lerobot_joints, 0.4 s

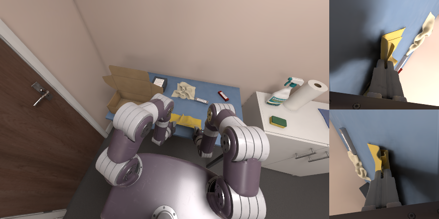R joints -12 50 57 94 0 -79 -77, 441 -106 837, 83 18 -53, -55 11 -83, 3. L joints -20 45 64 86 1 -73 -72, 445 56 837, 81 -27 -52, 57 14 81, 3. Torso joints 775. Base. Camera 12 17 1639, 55 14 -82, 24 -97 0
{"right_j1.pos": -12.3, "right_j2.pos": 49.7, "right_j3.pos": 56.9, "right_j4.pos": 94.4, "right_j5.pos": -0.2, "right_j6.pos": -79.0, "right_j7.pos": -77.0, "right_grip.pos": 3, "left_j1.pos": -19.6, "left_j2.pos": 45.3, "left_j3.pos": 63.6, "left_j4.pos": 86.1, "left_j5.pos": 0.9, "left_j6.pos": -73.4, "left_j7.pos": -71.5, "left_grip.pos": 3, "t1.pos": 774.6, "forward.pos": 0.0, "left.pos": 0.0, "turn_left.pos": 0.0}

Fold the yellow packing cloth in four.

{"right_j1.pos": -12.9, "right_j2.pos": 53.1, "right_j3.pos": 59.8, "right_j4.pos": 92.2, "right_j5.pos": -0.1, "right_j6.pos": -85.1, "right_j7.pos": -76.7, "right_grip.pos": 3, "left_j1.pos": -20.5, "left_j2.pos": 48.6, "left_j3.pos": 66.3, "left_j4.pos": 84.0, "left_j5.pos": 1.0, "left_j6.pos": -79.3, "left_j7.pos": -70.9, "left_grip.pos": 0, "t1.pos": 774.7, "forward.pos": 0.0, "left.pos": 0.0, "turn_left.pos": 0.0}
